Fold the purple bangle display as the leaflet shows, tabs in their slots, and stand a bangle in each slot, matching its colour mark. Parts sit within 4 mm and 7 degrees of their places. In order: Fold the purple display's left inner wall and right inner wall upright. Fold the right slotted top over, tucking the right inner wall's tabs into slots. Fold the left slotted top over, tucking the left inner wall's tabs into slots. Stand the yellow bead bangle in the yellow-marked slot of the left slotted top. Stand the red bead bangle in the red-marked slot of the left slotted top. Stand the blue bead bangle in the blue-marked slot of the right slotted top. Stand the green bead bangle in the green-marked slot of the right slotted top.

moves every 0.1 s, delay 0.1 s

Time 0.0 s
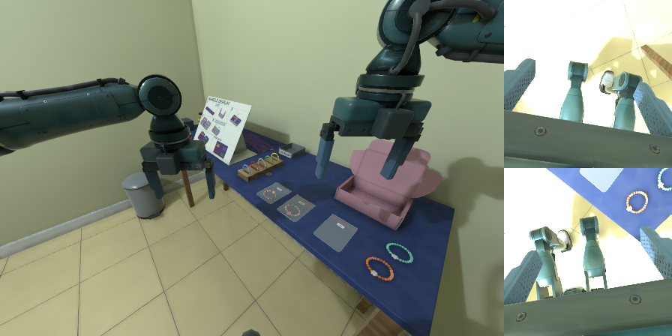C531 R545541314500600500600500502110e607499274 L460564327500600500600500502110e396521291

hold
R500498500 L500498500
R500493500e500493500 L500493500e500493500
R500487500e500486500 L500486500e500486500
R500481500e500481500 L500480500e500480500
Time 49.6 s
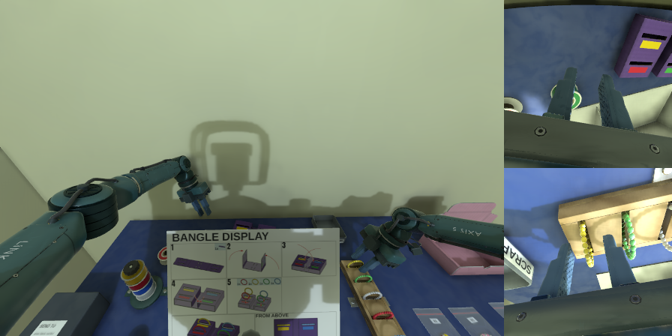C531 R586638331463593499504500400034e625549270 L452625370532593484592465481026e423556307

hold
R500500500500500500466
hold
hold
hold
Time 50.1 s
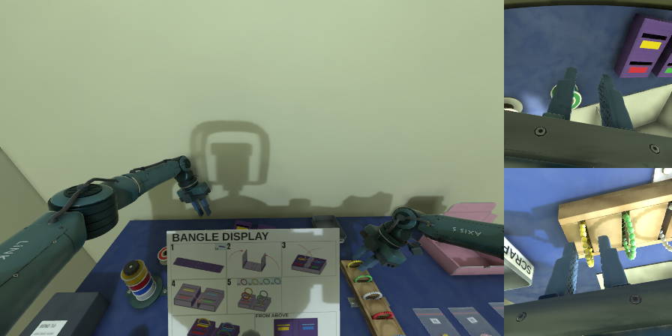C531 R586638331462593499504500400015e625549270 L452625370532593484592465481026e423556307

hold
hold
hold
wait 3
R500487500
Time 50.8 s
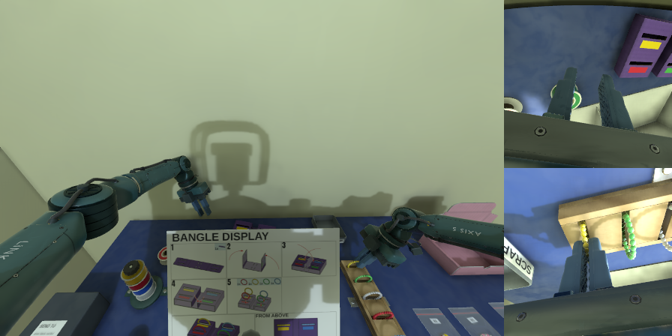C531 R586638331463593499504500400005e625549270 L452625370532593484592465481026e423556307

R500473502
R500460509e503484497 L500499500
R498457518
R492469533
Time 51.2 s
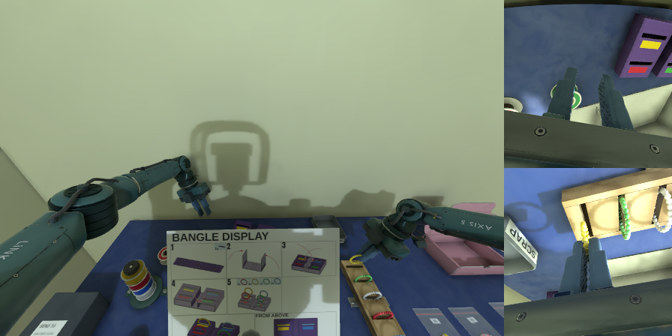C531 R586626334463593499504501400005e626543269 L452624371532593484592465481026e423556307

R485487542
R470498539
R457500530
R449500521
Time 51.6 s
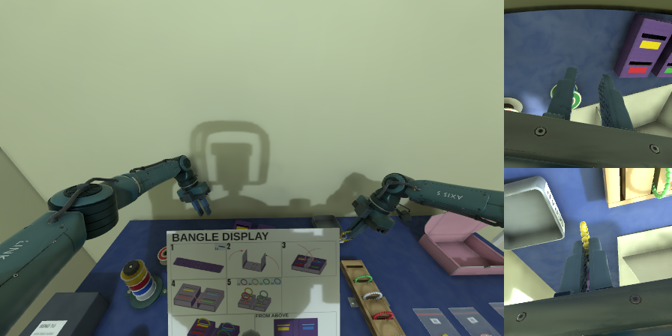C531 R579620347462593498504499400005e619543280 L452624370532593484592465481026e423556307

R447500517e475498527
R446500517501502500500e473497526
R446500517501503500500e470499527
R446501516501504500500
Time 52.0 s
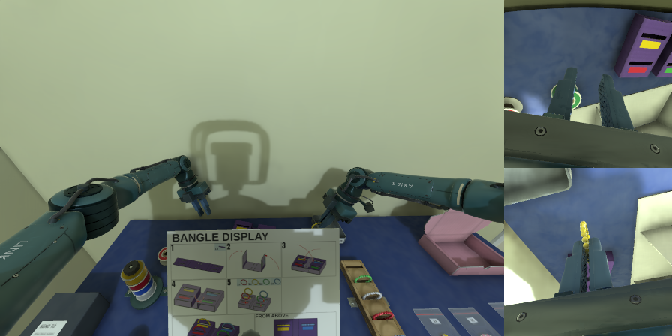C531 R554620356463593499502500400005e604543295 L452624371532593484592465481026e423556307

R446500517501505500500
R447500517500505500500
R447500517500505500500
R446501517501506500500
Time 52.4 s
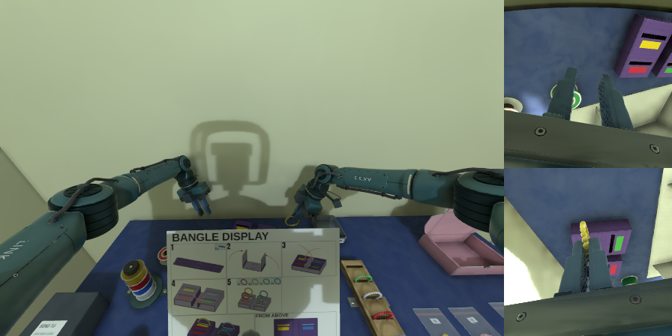C531 R532620363463593501496500400005e589545305 L452624371532593484592465481026e423556307

R446503517501506500500
R447508516501505500500
R448511516501505500500
R454513515501506500500
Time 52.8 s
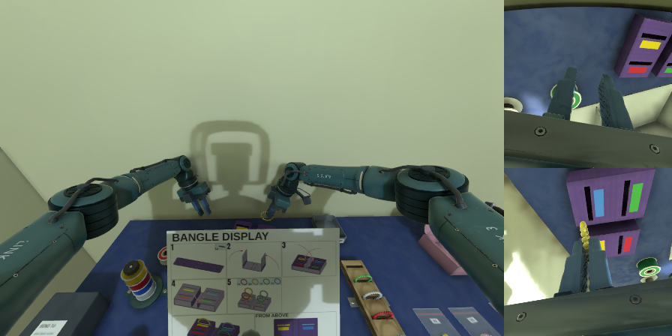C531 R509623370463593504488500401005e568549310 L452624371532593484592465481026e423556307

R461512513501506500500
R469510510501505500500
R477508508500505500500
R487505505
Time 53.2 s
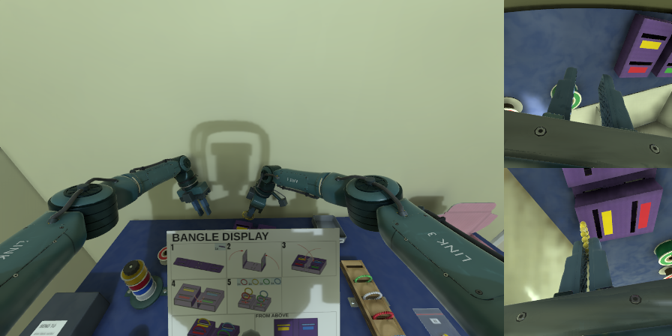C531 R493627375464593507480500402005e551555310 L452624371532593484592465481026e423556307

hold
hold
hold
hold
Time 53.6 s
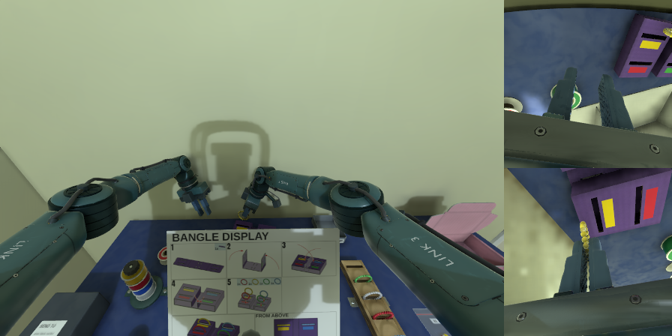C531 R491628376464593508478500402005e549556310 L452624371532593484592465481026e423556307

R498501492499499501500
R497502485498498501500
R498504488498498501500
R500504495
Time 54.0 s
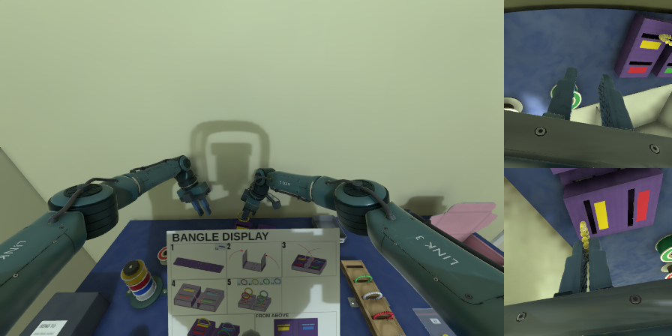C531 R490629372463593506480498402005e552555310 L452624371532593484592465481026e423556307

R500506499
R500507500
R500510500
R500513500
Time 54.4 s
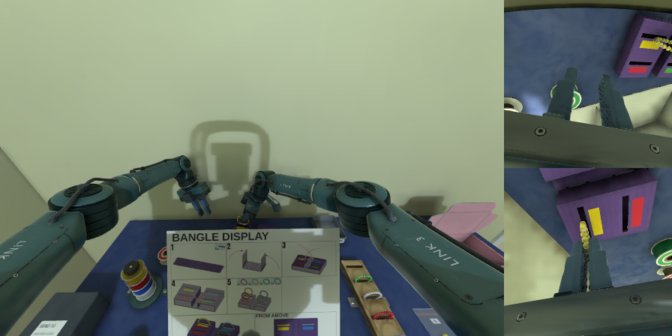C531 R490632371462593505480497402005e551558310 L452624371532593484592465481026e423556307

R499515500
R500515500
R500512500
R500508500
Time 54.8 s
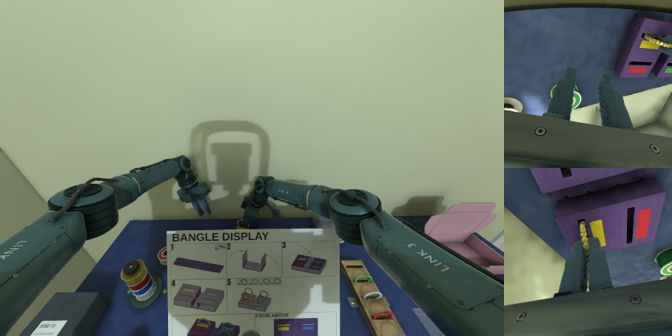C531 R490638371463593505480497402005e548562309 L452624371532593484592465481026e423556307

hold
R500501500501500500523
hold
R501500500500500500500
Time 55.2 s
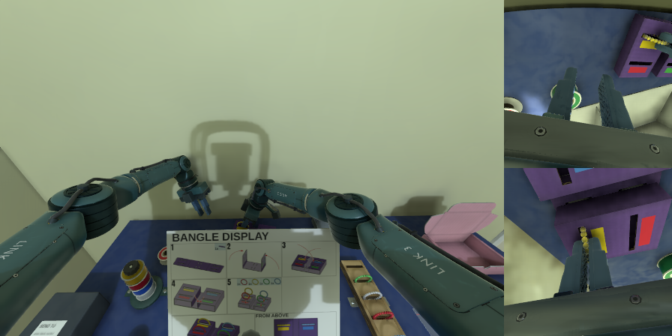C531 R490639371462592506480498402013e548562309 L452624371532593484592465481026e423556307

hold
R500500500
hold
hold
hold
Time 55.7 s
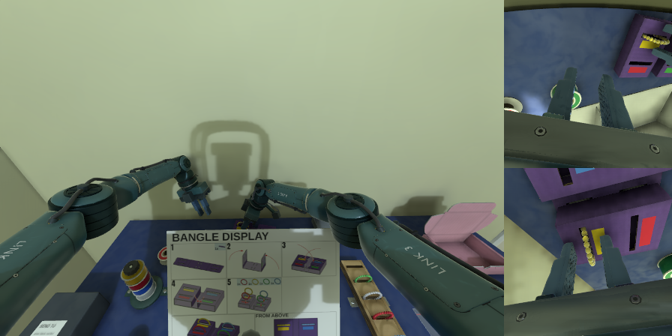C531 R490639371462593505480498402028e548562309 L452624371532593484592465481026e423556307

R509486496e520482506
R521473491
R536471487500499500500
R544478485499498500506
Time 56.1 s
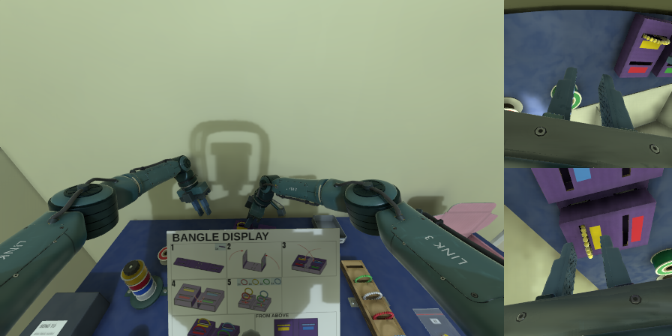C531 R498631368463593506481498402028e562552311 L452624371532593484592465481026e423556307

R549486486499497500500
R553492486500497500500
R554496486500497500500
R553497487500497500500
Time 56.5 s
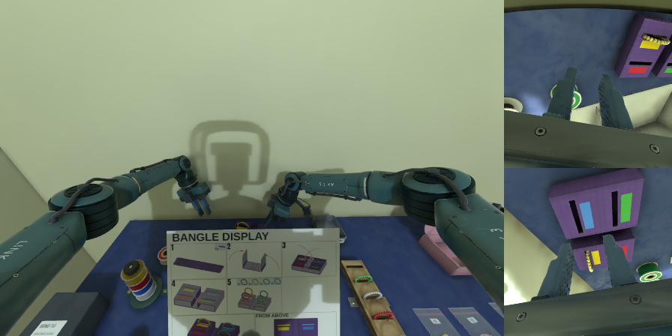C531 R517627363462593505484499401034e579547308 L452624371532593484592465481026e423556307

R553497488499497500500
R553496488499497500500e537494480
R553496487500497500500e534494480
R553497487500497500500
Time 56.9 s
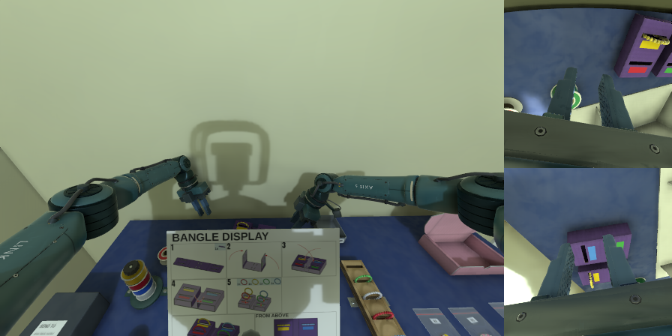C531 R542625357462592503489499401034e600544298 L452624371532593484592465481026e423556307

R553497487500497500500
R552497487500497500500
R552497487500497500500
R551498485500497500500
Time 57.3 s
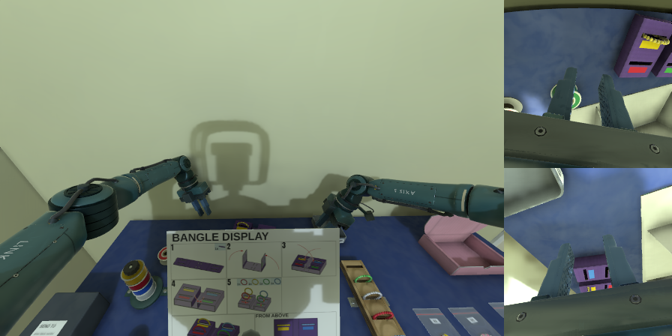C531 R562624353462592502493500400034e610544290 L452624371532593484592465481026e423556307

R548498479500497500500
R543498471500497500500
R533499461500497499500e524495464 Le500499500
R523501454500497499500e524496459
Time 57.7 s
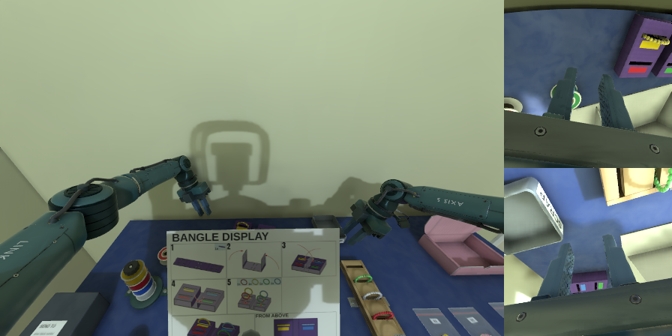C531 R583623340462593501498500400034e624544273 L452624370532593484592465481026e423556307

R513502448499497500500e522499456 L500500500
R506503446499497500500e519501454
R502502446500497500500
R501502447
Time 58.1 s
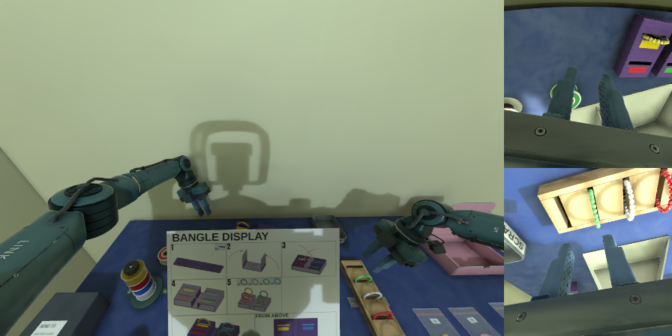C531 R587624318463593500502501400034e632544253 L452624371532593484592465481026e423556307

R501503452499498501500
R501504458499499501500
R500506467
R500507476
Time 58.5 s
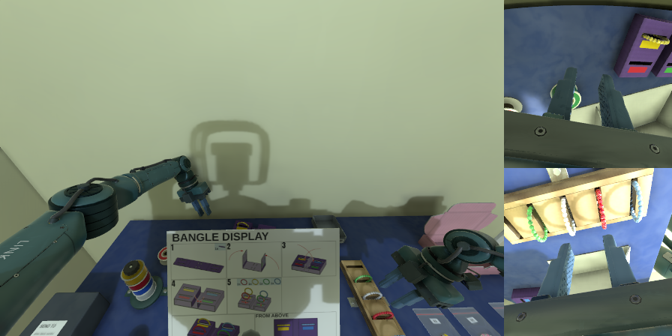C531 R587626300462593500503501400034e634546237 L452624371532593484592465481026e423556307

R500505487
hold
hold
R501508500
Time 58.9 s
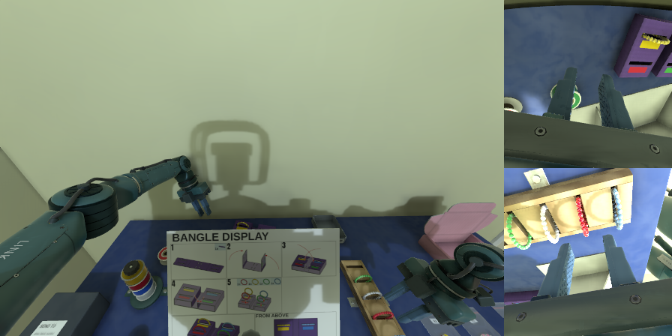C531 R587627297462593499503501400034e634546234 L452625371532593484592465481026e423556307

R502517501
R501522502499499499500
R501521502
R500517500500500500500
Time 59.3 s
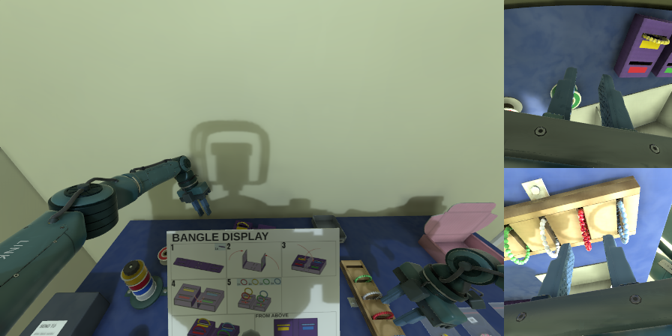C531 R588634297463593498504499400034e634546238 L452624371532593484592465481026e423556307

R500512499
R501507500
hold
hold
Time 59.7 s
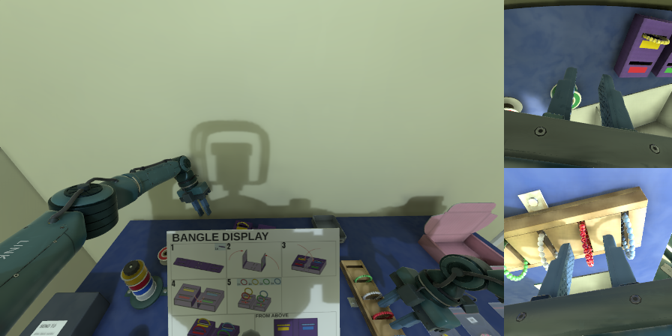C531 R588639297462593498504500400034e634546241 L452624371532593484592465481026e423556307

R499499500500500500466
hold
R500500500
hold
hold
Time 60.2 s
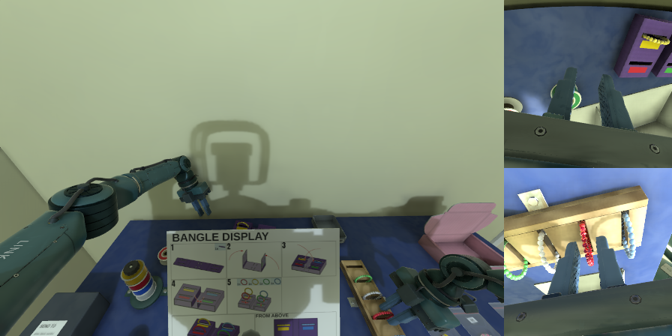C531 R588638297462593498504500400015e634546241 L452624371532593484592465481026e423556307

hold
hold
hold
R500488500
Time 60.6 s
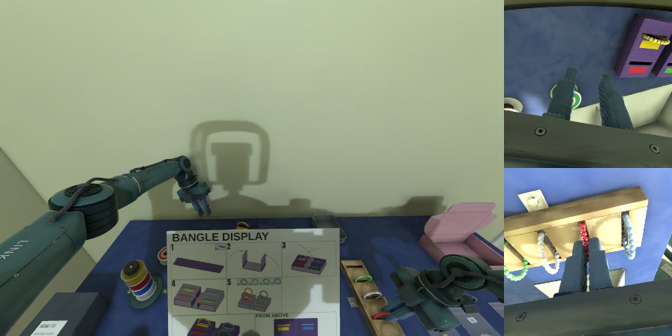C531 R588638297462593498504500400005e634546241 L452625371532593484592465481026e423556307

R500474502
R499462510
R499460520
R499470536
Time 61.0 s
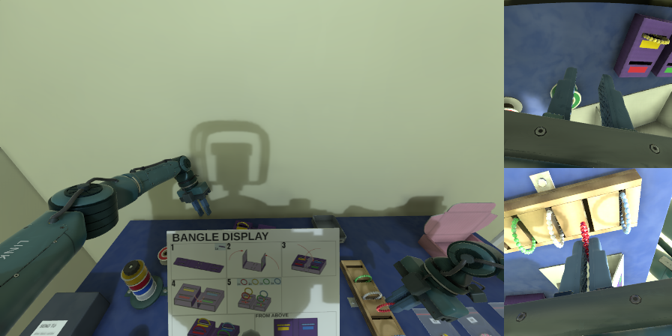C531 R588627300462593499504500400005e634546237 L452624371532593484592465481026e423556307

R499484548
R498495554
R498499555e488496552
R498500554501500499500e485496551
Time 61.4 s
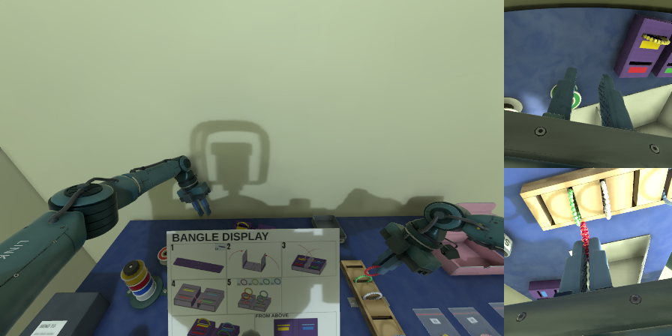C531 R587620319462592497504499400005e632545251 L452625370532593484592465481026e423556307

R497500555
R488501552
R477501545
R464501533
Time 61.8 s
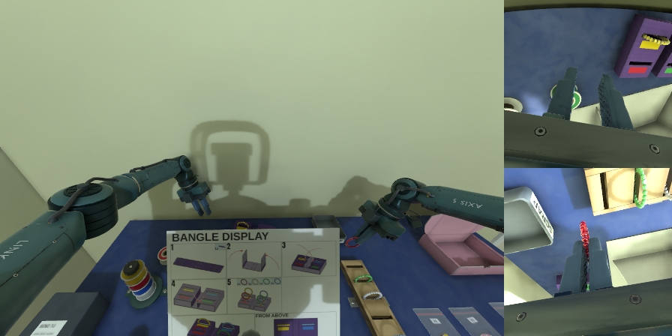C531 R581620344462593498504499400005e621544277 L452624371532593484592465481026e423556307

R453500521501502500500
R448500512501503500500e481497524
R446500509500503500500e480494523
R446500508500504500500
